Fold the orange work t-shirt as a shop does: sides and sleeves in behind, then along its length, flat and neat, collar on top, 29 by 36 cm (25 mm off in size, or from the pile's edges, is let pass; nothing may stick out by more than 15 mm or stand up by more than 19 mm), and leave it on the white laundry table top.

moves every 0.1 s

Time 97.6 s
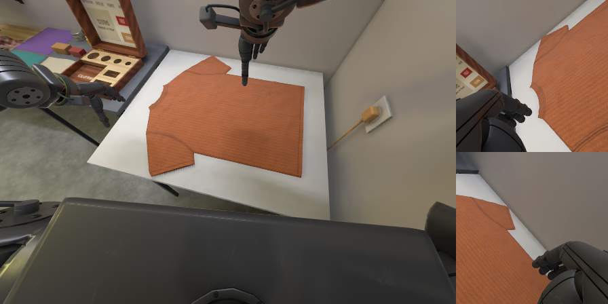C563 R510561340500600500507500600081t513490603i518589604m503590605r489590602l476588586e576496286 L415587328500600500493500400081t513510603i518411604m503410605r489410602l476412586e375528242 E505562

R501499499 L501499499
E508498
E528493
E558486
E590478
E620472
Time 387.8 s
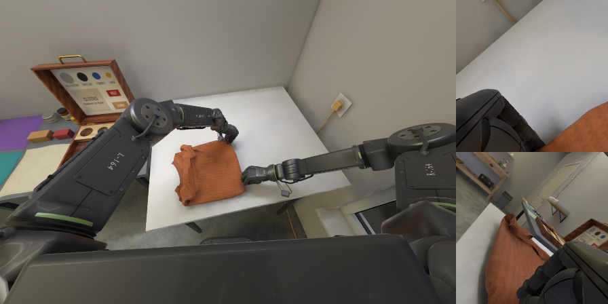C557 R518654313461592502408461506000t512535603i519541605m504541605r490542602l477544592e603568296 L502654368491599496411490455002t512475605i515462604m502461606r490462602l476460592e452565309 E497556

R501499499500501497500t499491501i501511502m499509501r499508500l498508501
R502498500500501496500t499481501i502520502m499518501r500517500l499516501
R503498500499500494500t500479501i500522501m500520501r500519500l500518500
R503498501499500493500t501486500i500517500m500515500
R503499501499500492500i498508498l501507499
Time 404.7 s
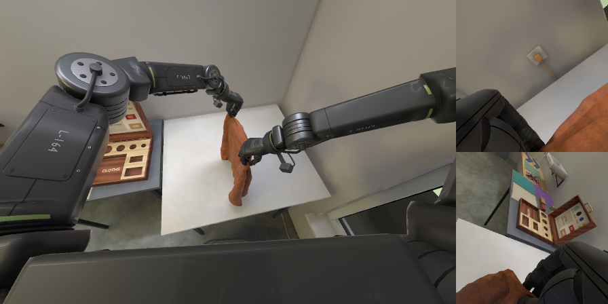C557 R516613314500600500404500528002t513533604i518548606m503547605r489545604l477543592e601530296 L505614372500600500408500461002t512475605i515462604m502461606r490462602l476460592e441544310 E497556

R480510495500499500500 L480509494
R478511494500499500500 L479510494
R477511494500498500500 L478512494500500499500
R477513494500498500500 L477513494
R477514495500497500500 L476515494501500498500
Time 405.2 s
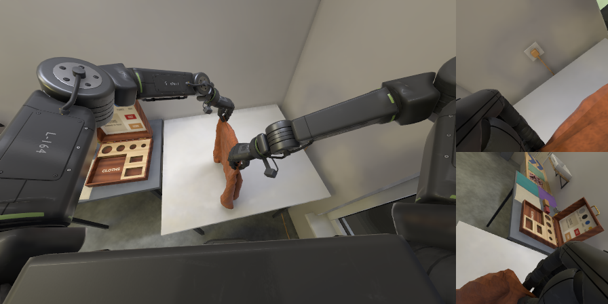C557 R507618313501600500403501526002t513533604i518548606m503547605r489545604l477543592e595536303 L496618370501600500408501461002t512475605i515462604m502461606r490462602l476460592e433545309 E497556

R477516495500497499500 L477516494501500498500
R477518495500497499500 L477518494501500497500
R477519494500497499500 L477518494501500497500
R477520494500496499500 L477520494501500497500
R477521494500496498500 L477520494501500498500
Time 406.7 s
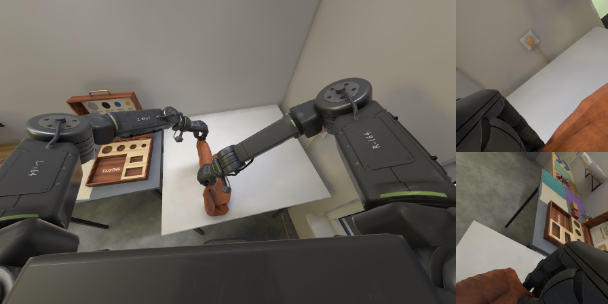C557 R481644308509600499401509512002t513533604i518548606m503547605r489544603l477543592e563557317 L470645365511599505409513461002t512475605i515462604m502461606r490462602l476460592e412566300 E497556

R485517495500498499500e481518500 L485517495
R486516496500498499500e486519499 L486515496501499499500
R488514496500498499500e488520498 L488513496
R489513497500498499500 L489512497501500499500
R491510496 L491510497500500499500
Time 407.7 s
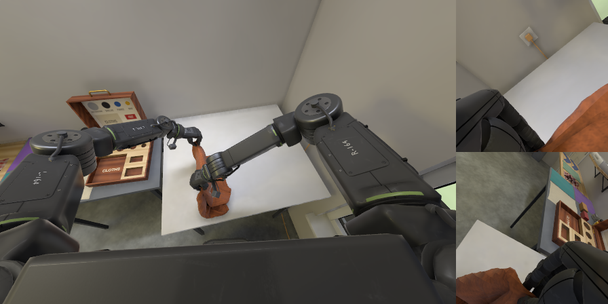C557 R474652306511599499401511509002t513533604i518548606m503547605r489544603l477543592e554566316 L463653363514599506410515460002t512475605i515462604m502461606r490462602l476460592e409574296 E497556

hold
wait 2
R503500498 L502498499
L503498499
hold
hold
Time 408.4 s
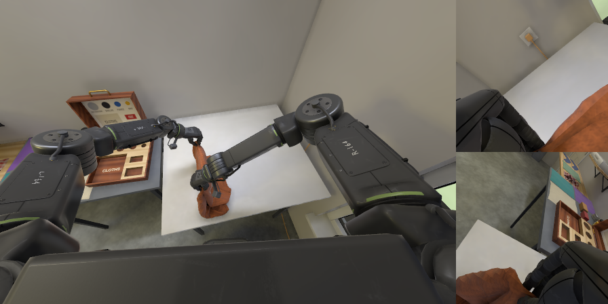C557 R474652306511599499401511509002t513533604i518548606m503547605r489544603l477543592e555566316 L463653364514599506410515460002t512475605i515462604m502461606r490462602l476460592e409574296 E497556

hold
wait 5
R498502498 L498502498
R494506498500500499500 L494505498
R490510497 L490509497501500499500
R488512496 L487511497
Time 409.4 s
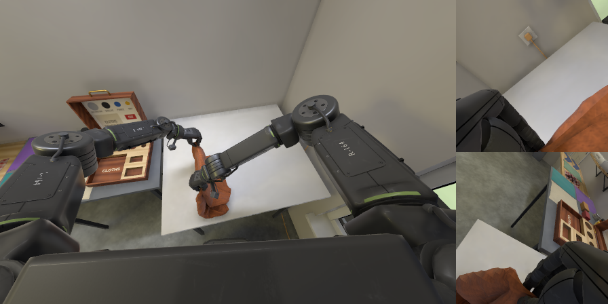C557 R472654306512599499401512509002t513533604i518548606m503547605r489544603l477543592e552567316 L462654363514599506410515460002t512475605i515462604m502461606r490462602l476460592e409576295 E497556

R486514496 L485513496
R485515496 L484515495501500499500
R484516495 L484516495
R484516495 L483516495501500499500
R484516495 L483516495501500499500
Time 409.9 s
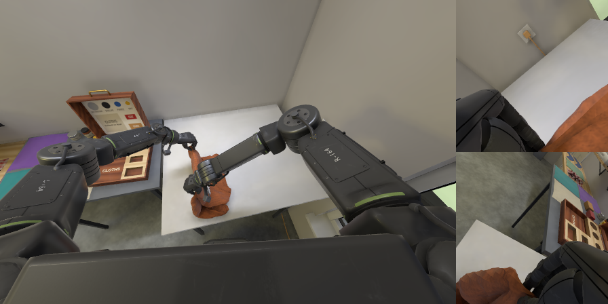C557 R466661305512599499401512508002t513533604i518548606m503547605r489544603l477543592e545573314 L455661362516598507410517460002t512475605i515462604m502461606r490462602l476460592e408582292 E497556

R484516496e484518492 L483516496
R485515496e489523490 L484515496500500499500
R487514496e492523490 L486513496500500499500
R489512497e494522490 L489511496500500499500
R491510497e494518491 L491509497501500499500
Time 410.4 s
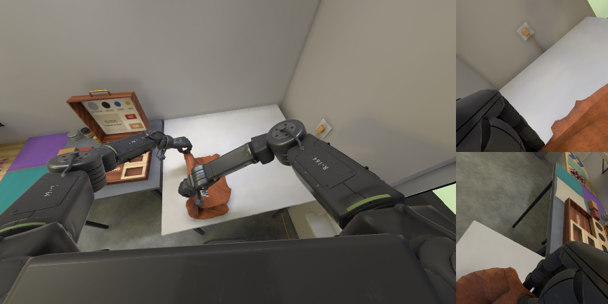C557 R459668303512599499401512508002t513533604i518548606m503547605r489544603l477543592e540582310 L448668360518598508410519460002t512475605i515462604m502461606r490462602l476460592e410587290 E497556

Re496511494
hold
L500500498
hold
hold
hold
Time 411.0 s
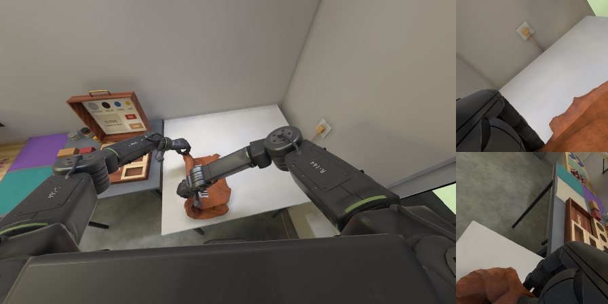C557 R457669303512599499401512509002t513533604i518548606m503547605r489544603l477543592e539585309 L446670360518598508410520460002t512475605i515462604m502461606r490462602l476460592e411589289 E497556

L501498499
hold
Re500502502 Le497502501
Re501504503 L501498499e494503500
Re502505504 Le491504500
Re502505504 L501497499e491504500
Re502506505 Le490505500
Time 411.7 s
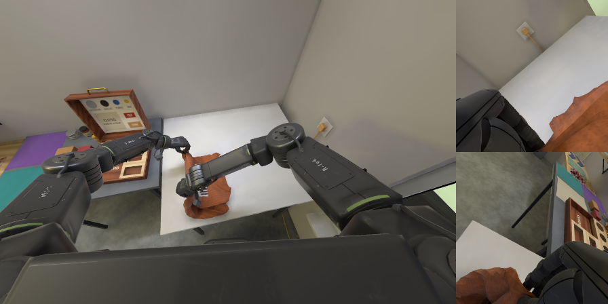C557 R457666303512599499401512509002t513533604i518548606m503547605r489544603l477543592e540582310 L446665360518598508410520460002t512475605i515462604m502461606r490462602l476460592e407586289 E497556

R501498498e502507505 Le490506500
Re503508506 Le489507500
Re503508506 Le489508500
Re503509506 Le489509499
Re503509506 Le490509499
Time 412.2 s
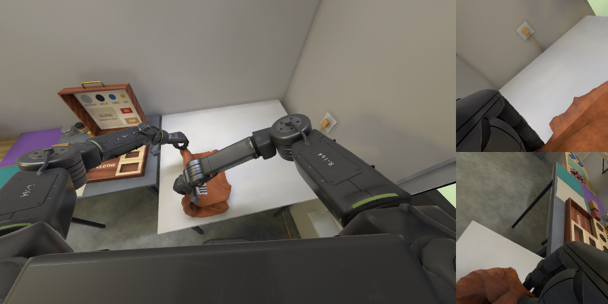C557 R457656303512599499401512509002t513533604i518548606m503547605r489544603l477543592e542577312 L446656360518598508410520460002t512475605i515462604m502461606r490462602l476460592e402579288 E497556

Re503509506 L501498499e490509499
Re502510505 Le491509500
Re502509505 Le492510499
Re502509504 Le493510499
Re502509504 Le494510499
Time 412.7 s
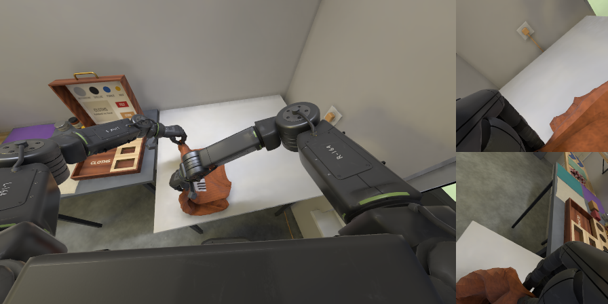C557 R457645303512599499401512509002t513533604i518548606m503547605r489544603l477543592e543570315 L446645360518598508410520460002t512475605i515462604m502461606r490462602l476460592e397572287 E497556

Re502509504 Le494509500
Re502509504 Le494510499
Re502510503 Le494511499
R501500498e502510503 L501499499e495512499
Re502509502 L501499499e496511499
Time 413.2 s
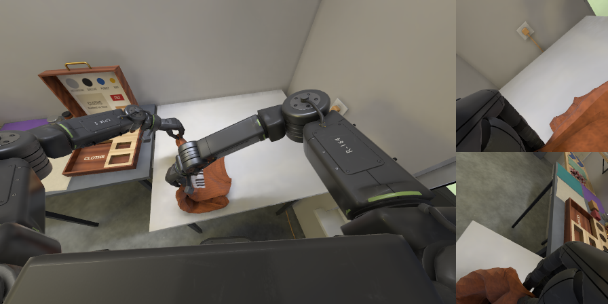C557 R457634303512599499401512509002t513533604i518548606m503547605r489544603l477543592e544563316 L446634360518598508410520460002t512475605i515462604m502461606r490462602l476460592e394565286 E497556

Re501508502 Le497510499
Re501507501 Le498508500
R501500499 L501500499
Re500504500 Le500506501
hold
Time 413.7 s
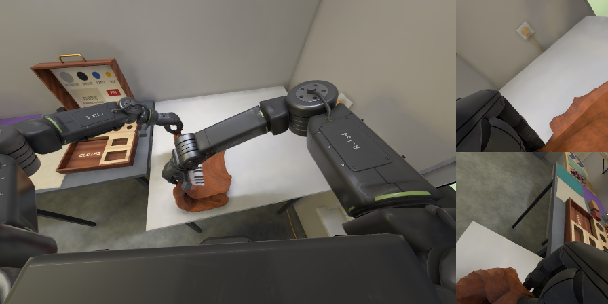C557 R457628303512599499401512509002t513533604i518548606m503547605r489544603l477543592e545558317 L446628360518598508410520460002t512475605i515462604m502461606r490462602l476460592e392561286 E497556

hold
hold
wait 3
R497504498 L497503498
R493507497 L493507497
R488511496 L488511496
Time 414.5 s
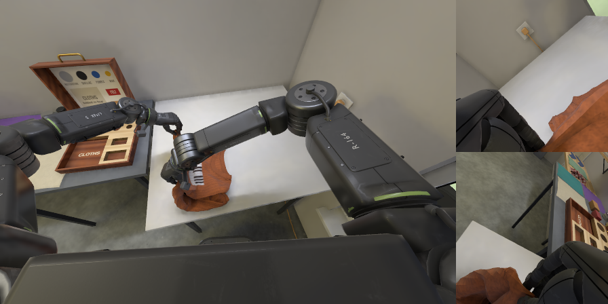C557 R456628303512599499401512509002t513533604i518548606m503547605r489543603l477543592e544559317 L445628360518598508410520460002t512475605i515462604m502461606r490462602l476460592e392561285 E497556

R485513495 L485513496
R483515496e483519495 L482515496
R482517495e484528493 L481516496500500499500
R481518495e483535490 L480518495
R480519495e483536488 L480519495
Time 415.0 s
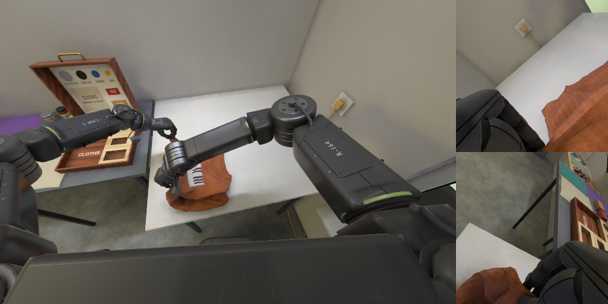C557 R449634301512599499401512508002t513533604i518548606m503547605r489543603l477543592e537567314 L438634359519598508411521460002t512475605i515462604m502461606r490462602l476460592e391565283 E497556

R479520495e482535486 L479520494
R479521494e482534484 L479521494501499500500
R479521495501499500500e481533482 L479520494
R480521495e481532481 L480520495501500499500
R481521495e482530480 L480520495
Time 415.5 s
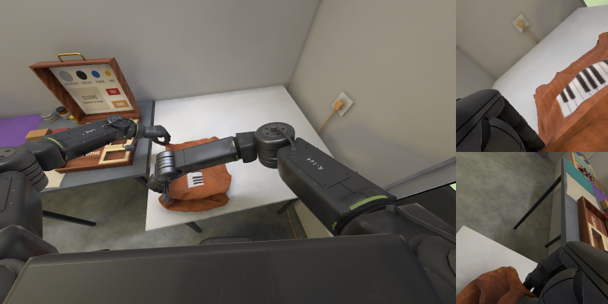C557 R440643300513599499401513508002t514533604i518548606m503547605r489543603l477543592e530581308 L429643357520598509411522460002t512475605i515462604m502461606r490462602l476460592e391571281 E497556

R481520495e482528479 L482520495
R483520496e483526478 L483519495501500499500
R484518496e483523478 L484518496
R486517496e484517481 L485516496
R487515497 L487515496
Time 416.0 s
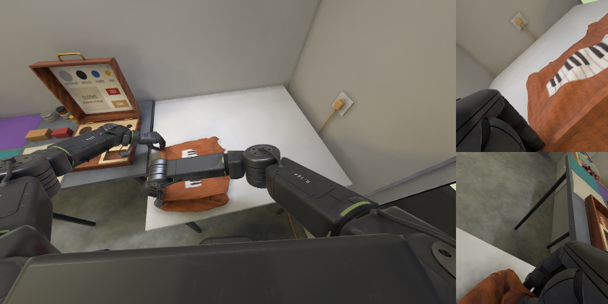C557 R432652298513599499401513508002t513533604i518548606m503547605r489543603l477543592e523592299 L420652355522597510411524461002t512475605i515462604m502461606r490462602l476460592e393577281 E497556

R489513497 L489513497500500500500
R492511497e487500492 L491510497
R496507498e492498496 L495506498
hold
hold
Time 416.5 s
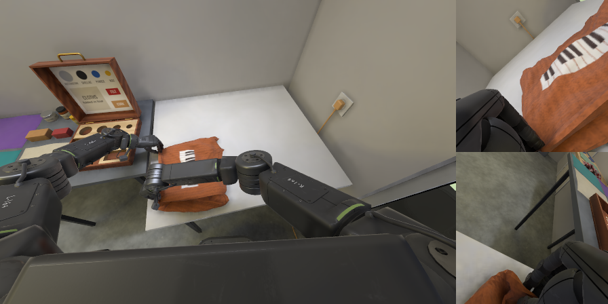C557 R428657297513599499401513508002t513533604i518548606m503547605r489543603l477543592e518592296 L417656354522597510411524461002t512475605i515462604m502461606r490462602l476460592e395580281 E497556

hold
hold
Rt501514495m500497499r500499499 L501499499501500499500t502483495m501504497r500499500
Rt500506497i500496498m500501499r500504500l499505501 Lt501489497i502501499m501498499r499493501l499495501
Rt499495500i500505499m500507500r501507500l499510501 Lt501498499i502489502m500488500r499487501l499486501
Rt499489501i500509500m500510501r501510499l500513500 Lt501503500i501482502m500486500r500485500l500480500
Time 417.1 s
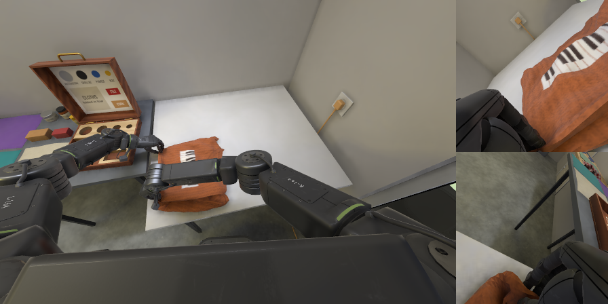C557 R428657298513599499401513508007t513531603i518550605m503551604r489548603l476550593e518592296 L417656354523597510412525461006t513474604i516458605m503454606r489453603l475451593e395581281 E497556

Rt499488501i500509500m500510501r501508499 Lt500505500i502481501m501486499r500486499l501486499
Rt500491501m500505501r500509499l501506499 Li502484499m501490499r501492499l501494499
Rt500496500l500504500 Li501493499m501495500r500495500l501498499
Rt500499500r500503500l500503500 Li500499500
Lt500499500r500499500
Lt500499500
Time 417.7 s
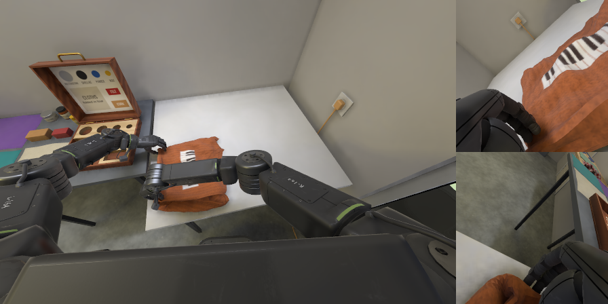C557 R428657297513599499401513508025t512521604i518558605m503558606r490558602l477560592e518592296 L417656354523597510412525461025t513479604i518442606m504442605r489442602l477440591e395581281 E497556

Ri500499500
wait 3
Le502507498
Le503513495
Le504517493
Le506519493
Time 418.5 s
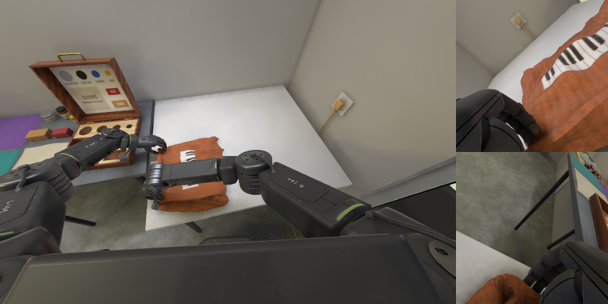C557 R428657297513599499401513508024t512521604i518557605m503558606r490558602l477560592e518592296 L417656354523597510411525461024t513479604i518442606m504442605r489442602l477440591e396584280 E497556

Le507519493
Le508520494
Le510519495
Le511519496
Le513519497
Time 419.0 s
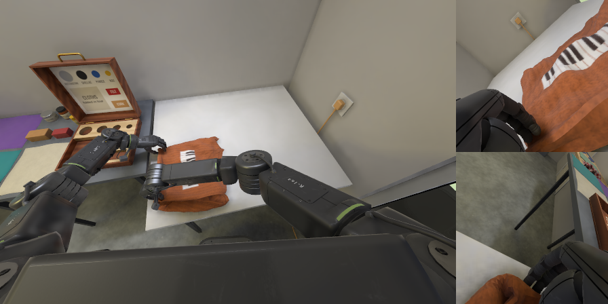C557 R428657298513599499401513508024t512521604i518557605m503558606r490558602l477560592e518592296 L417657354523597510411525461024t513479604i518442606m504442605r489442602l477440591e399592276 E497556

R501498499 L501498499e512516497
R501495499 L501494499500499501500e505509498
R501492499500501501500e501502500 L500491499499499501500
R501489499e503501501 L500488498499499502500
R501487499e503500502 L501486498
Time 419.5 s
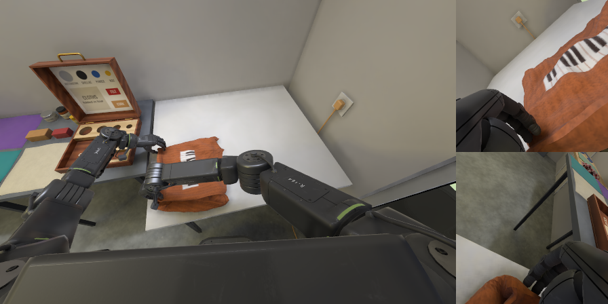C557 R428655297512599499401512508024t512521604i518557605m503558606r490558602l477560592e519593296 L416654354522597510412524460024t513479604i518442606m504442605r489442602l477440591e400595274 E497556

R502486499 L501484498500499502500
R502485499500501501500 L500484498499499502500
R503484499 L500483498499499502500
R503483499500501502500 L500483498499499502500
R504482499 L500483498499498502500
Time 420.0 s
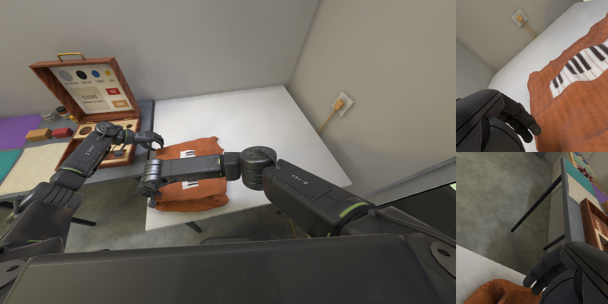C557 R428648297511599499401511510024t512521604i518557605m503558606r490558602l477560592e521591298 L416648354519598509411521458024t513479604i518442606m504442605r489442602l477440591e396593271 E497556

R507481499500501502500 L500483497499496502500
R513480499500502502500 L500482494499492502500
R523479500500503503500 L501481491498490503500
R535477501501503503500 L502481488498488503500
R546477501501504504500e548500515 L504481486498487503500
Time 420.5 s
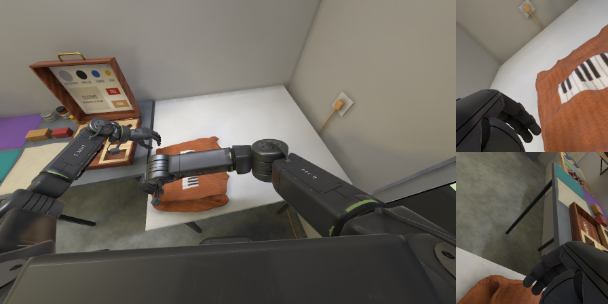C557 R435640298507600499401507513024t512521604i518557605m503558606r490558602l477560592e530589304 L416640351514599508416516448024t513479604i518442606m504442605r489442602l477440591e390590265 E497556

R555478502500504504500e557501513 L504482484498487503500
R560480502500504504500e562500510 L505483483498487503500
R562484503500503503500e564498506 L505486483498487502500
R562488503500503502500e563497501 L505489483498487502500e488490481
R559493503500504502500 L504492483498487502500
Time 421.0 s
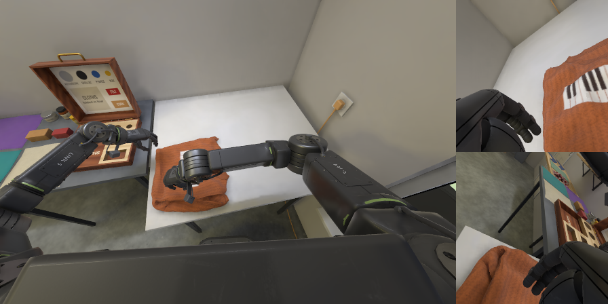C557 R459632300501600500402501518024t512521604i518557605m503558606r490558602l477560592e556589308 L417634345508599507428511432024t513479604i518442606m504442605r489442602l477440591e382584255 E497556

R555497503500504501500 L504495484498488502500
R553500504500505500500 L503496485498488502500
R551501504500505499500 L504497486497488502500
R550501504499505499500 L504497487497488502500
R549502504499504500500 L508497489498490501500e499502492
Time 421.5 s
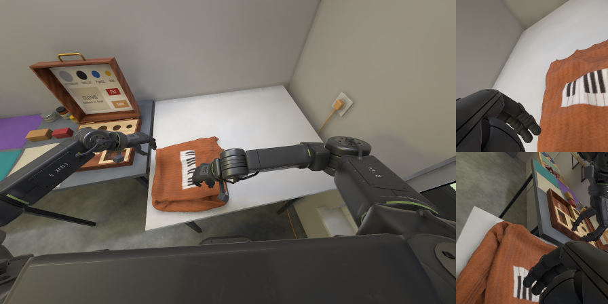C557 R481631302500600500403499525024t512521604i518557605m503558606r490558602l477560592e579587304 L418633339504600505441506419024t513479604i518442606m504442605r489442602l477440591e378580249 E497556

R548502504500504500500 L512496491498492501500e512531489
R546502503500504500500 L506498489498490501500e525555482
R543503503500503499500 L500499487497488502500e531560480
R540503503500503499500 L496501486497488502500e531551482
R537503503500503499500 L498500488498490502500e530542488
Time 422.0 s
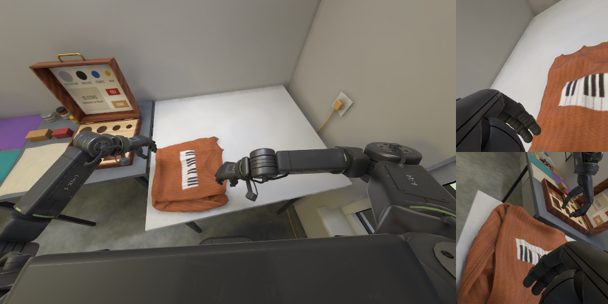C557 R500632304499600500405499530024t512521604i518557605m503558606r490558602l477560592e597582296 L420632334502600502454502411024t513479604i518442606m504442605r489442602l477440591e386597243 E497556

R534503503500503500500 L501500490498492502500e530536492
R531504504500503500500 L502500492498493502500e527530495
R525503503 L502500493499494501500e523523497
R516502501 L501499495499496501500e514514499
L501499497
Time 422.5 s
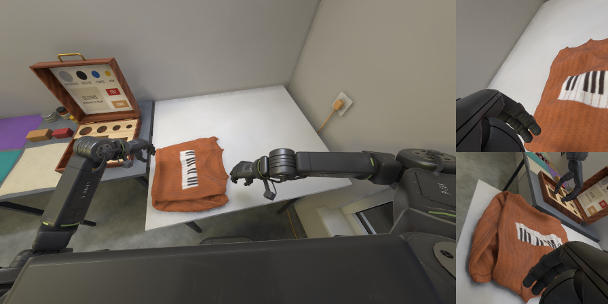C557 R512634306499600500406499534024t512521604i518557605m503558606r490558602l477560592e607578288 L420632331500600500464500407024t513479604i518442606m504442605r489442602l477440591e396609240 E497556

hold
hold
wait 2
Ri500501500
Rt500496501i500507502m500503500r500498499
Rt500485502i501518502m501512501r500487492l501494498
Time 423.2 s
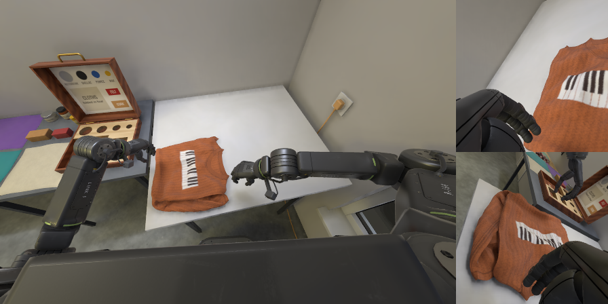C557 R513634306500600500406500534026t512520605i518559606m503558606r490558602l477560592e608578288 L420632331500600499464499407024t513479604i518442606m504442605r489442602l477440591e397609240 E497556

Rt500475500i502523500m502523501r501478477l505479488
Rt500474498i502522498m502527500r502479462l506474472
Rt500482497i501516497m502521498r501490465l504481462
Rm501511498r501497480l501493473
Rl500500486
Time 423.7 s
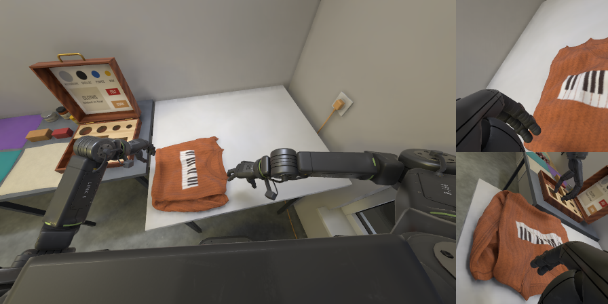C557 R513634306500600500406500534081t512491604i520588605m505589605r491534560l482532555e608578288 L420632331500600499464499407024t513479604i518442606m504442605r489442602l477440591e397609240 E497556

Rr500500498
R500500499t500507501i500496501m500496500r500500497l500500497 L501500499t500504500i500497500m500497500r500497500l500497500
R499501498500501500500t500511501i500490501m500490500 L503503498500499500500t500509500i500491500m500491500r500491500l500493500e506505499
R497503497t500513501i500488501m500488500r500500498l500500499 L506505497500498500500t500514500i500486500m500486500r500488500l500486500e511509498
R495505495500501501500t500512500i500488500m500488500 L508508497500497500500t500515500i500485500m500485500r500486500l500487500e516513497
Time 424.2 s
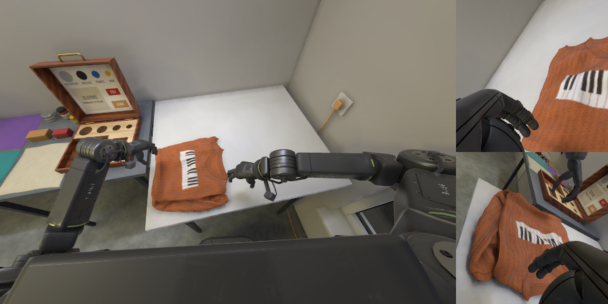C557 R512635306500600500406500534064t512502605i520578606m505579605r492533556l482532550e607578288 L421633331500600499465499406045t512489605i518432606m504432606r489432602l477430592e399610240 E497556

R494506494500501501500t500511500i500489500m500488500 L510509497501497500500r500490500e518515497
R493507494501502502500t500512500i500489500m500488500 L511511496501497500500e520516496
R493507494t500506500i500490500m500489500 L512512496500496500500l500498499e522516495
R492507493501502502500t500505500i500496500m500495500 L512514495500496500500e523515495
R491508492t501500500m500499500 L512515496500495500500e524514494
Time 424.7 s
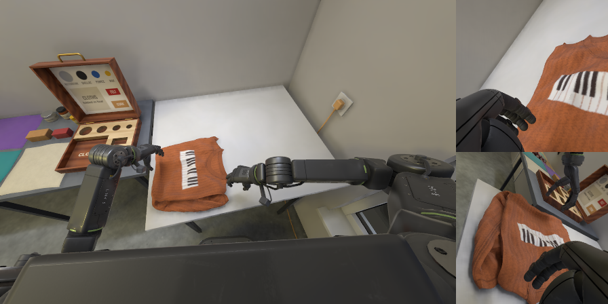C557 R509638303497600501407497537038t512514605i520565606m505564605r492533556l482532550e606582288 L426639329500600500470500404060t512497605i518424606m504424605r489424602l477423591e407617238 E497556

R490509492501502502500t501506499i500498499m500498499r500500499 L511516496500495500500l500499500e523513493
R490509492t500502500i500498500m500498500 L510516496500495500500e522512493
R490509492501502502500t500504500i500497500m500497500 L509516496500495500500e521511493
R490509492501502502500t500499500i501500500m500500501 L508517497501496500500e519509493
R490510492501502502500 L506517497500497500500
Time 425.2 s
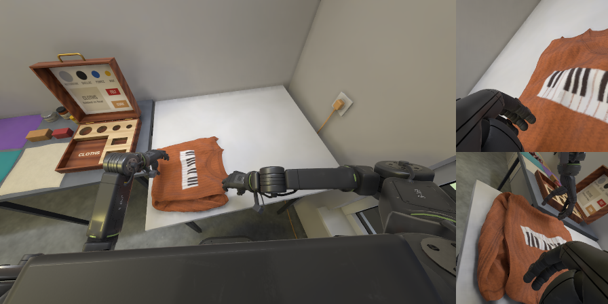C557 R504642300495600502408494539033t513517604i520562605m505563605r492533555l482532550e602588287 L429646328500600500477500403060t512497605i518424606m504424605r489424602l476422591e417622235 E497556

R490509492501502502500 L505517497500498500500
R491509492 L504517497
R491509493501502501500i499500500 L504516497500499500500
R491508493501502501500 L503516498
R492508493501502502500 L502515498501499500500
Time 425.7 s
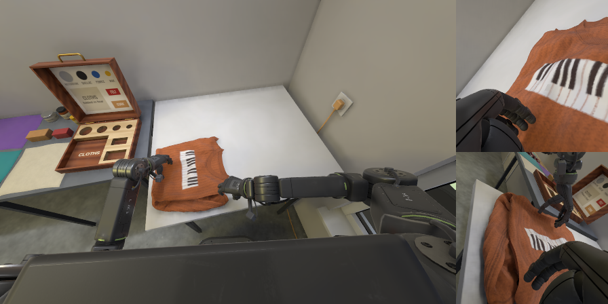C557 R500646298493600503409493541035t513516604i520563605m505563606r492533555l482532550e599594286 L431653328500600500479500402060t512497605i518424606m504424605r489424602l476422591e420623233 E497556

R492507493 L502513498501499500500
R493507494 L501512498e512504497
R494506495501501501500 L501510499500499500500e515505499
R496504496e497510493 L501508499e515505500
R498502497 L501505499
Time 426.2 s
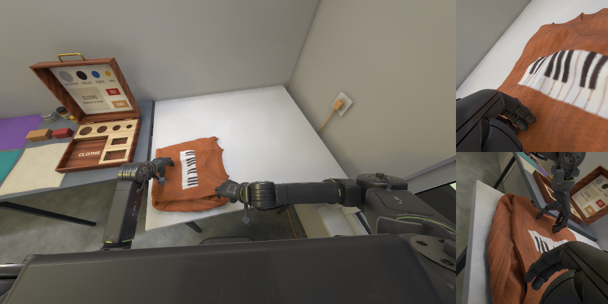C557 R497649295491600504410490543035t513516604i520563605m505563606r492533555l482532550e597598284 L432658328500600500480500402060t512497605i518424606m504424605r489424602l476422591e425625232 E497556

hold
hold
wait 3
R499500499 L500500500
L499500500
hold
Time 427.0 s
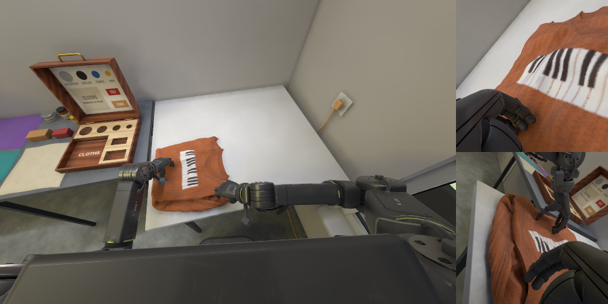C557 R497649295491600504410490543035t513516604i520563605m505563606r492533555l482532550e597599283 L431659328500600500480500402060t512497605i518424606m504424605r489424602l476422591e426625232 E497556

R500499500
hold
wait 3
L500502499
L500503499
L500505499
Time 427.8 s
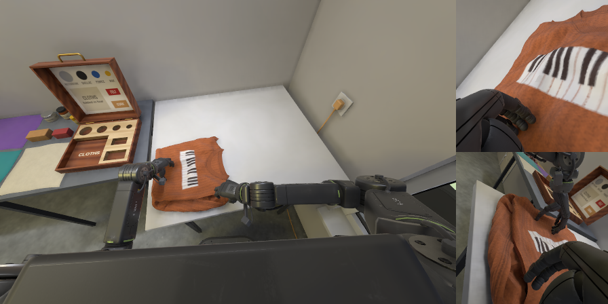C557 R497649295491600504410490543035t513516604i520563605m505563606r492533555l482532550e597599283 L431659328500600500480500402060t512497605i518424606m504424605r489424602l476422591e426625232 E497556

L501505499
L501506499
L500506499
hold
hold
